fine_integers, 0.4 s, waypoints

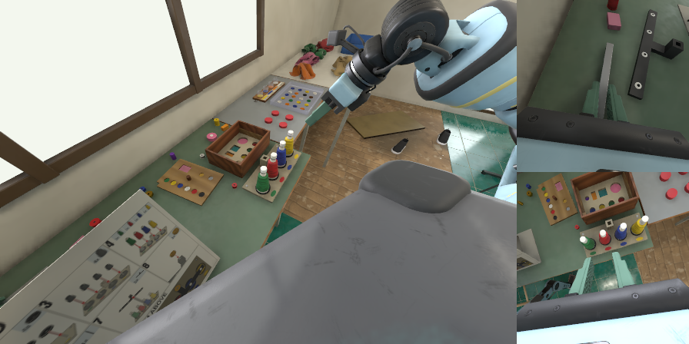R 414 -353 1122, 45 20 -87, 42 -91 1, 32. L 495 515 816, 37 -68 -63, -88 -48 0, 13. Base. Head -30 50. Camera 153 -39 1363, 56 -32 -77, -50 -87 0
41367,-35288,112224,-28764,-6324,-7586,3178,49454,51494,81564,21525,-12803,10219,1348,0,0,0,-5252,8733

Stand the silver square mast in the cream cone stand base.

41359,-35298,112245,-28765,-6326,-7589,3178,49523,51149,83354,21651,-12761,10207,0,-1,-1,1,-5242,8732
